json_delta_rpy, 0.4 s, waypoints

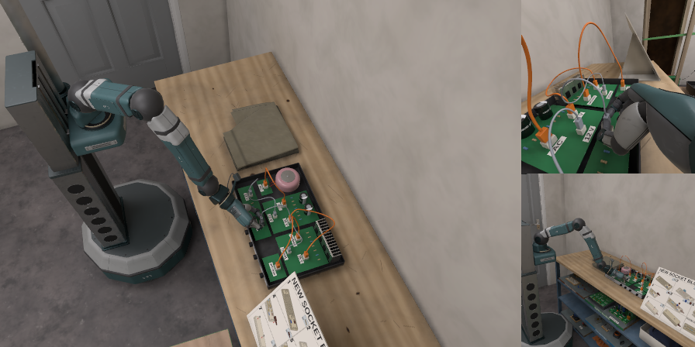R 546 -504 42, 74 -7 -66, -4 -100 7, 1, tips 18 35 106, 19 58 108, 7 44 64. Base. Camera 324 -1172 1410, 17 53 -83, 95 -31 0

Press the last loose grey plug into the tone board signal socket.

{"arm": {"position": {"x": 0.0, "y": 0.5, "z": -5.2}, "rotation": {"roll": -0.3, "pitch": -0.1, "yaw": -0.3}, "grip": 0.00, "thumb": {"thumb_x": 2.1, "thumb_y": 20.2, "thumb_z": -12.6}, "index": {"index_x": 3.9, "index_y": -19.3, "index_z": -13.5}, "middle": {"middle_x": 0.0, "middle_y": 0.0, "middle_z": -0.1}}}
